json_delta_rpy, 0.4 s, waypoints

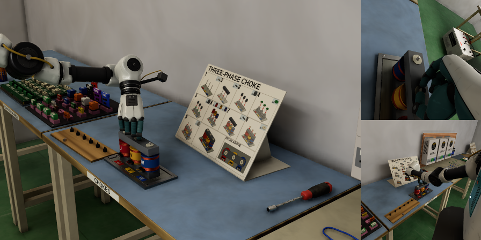R 388 -627 99, 0 0 -100, -77 -64 1, 1, tips 17 35 105, 19 58 107, 7 44 68, -10 41 61, -22 41 55. Base. Camera -654 -1461 663, 78 51 -35, 54 -84 -1

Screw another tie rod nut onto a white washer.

{"arm": {"position": {"x": -1.8, "y": 1.0, "z": 0.5}, "rotation": {"roll": 0.0, "pitch": 0.0, "yaw": 0.1}, "grip": 0.03, "thumb": {"thumb_x": 0.1, "thumb_y": -0.3, "thumb_z": 0.2}, "index": {"index_x": 0.0, "index_y": 1.0, "index_z": 0.0}, "middle": {"middle_x": 0.0, "middle_y": 0.0, "middle_z": -0.1}, "ring": {"ring_x": -0.1, "ring_y": -0.6, "ring_z": 0.9}, "little": {"little_x": 0.3, "little_y": -0.5, "little_z": 0.3}}, "base": {"forward": 0.0, "left": 0.1, "turn_left": 0.0}}
